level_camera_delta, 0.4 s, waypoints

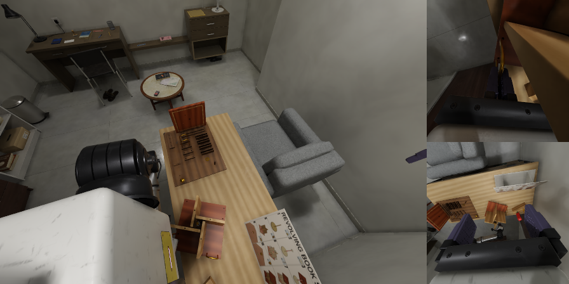R 440 273 87, 0 100 0, 32 0 -95, 94. L -206 861 -34, 0 100 0, 99 0 -16, 5. Base. Head 71 58. Camera 1014, 0 85 53, 100 0 0

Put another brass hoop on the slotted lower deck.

R500500500 L504506502500500500495 B500500500
